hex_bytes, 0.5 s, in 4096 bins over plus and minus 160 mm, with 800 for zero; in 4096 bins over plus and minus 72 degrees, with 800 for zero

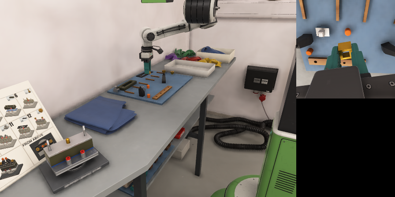R -15 417 1294, 0 100 0, 29 0 96, 24. Base. Camera 1397, -1 42 91, 100 3 0

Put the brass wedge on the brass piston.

8A02197557FE7FC700FFF800800800
